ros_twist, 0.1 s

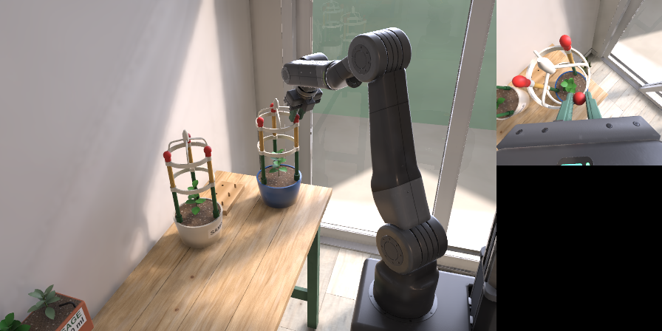R 455 -460 352, 34 -32 -88, -68 -73 0, 22. Base. Camera 99 853 988, 33 -79 -52, -94 -34 -7

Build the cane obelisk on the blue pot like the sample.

twist: {linear: {x: 0.002, y: -0.003, z: 0.002}, angular: {x: 0.00, y: 0.00, z: 0.00}}
gripper: {position: 0.042}
cmd_vel: {linear: {x: 0.000, y: 0.000}, angular: {z: 0.00}}
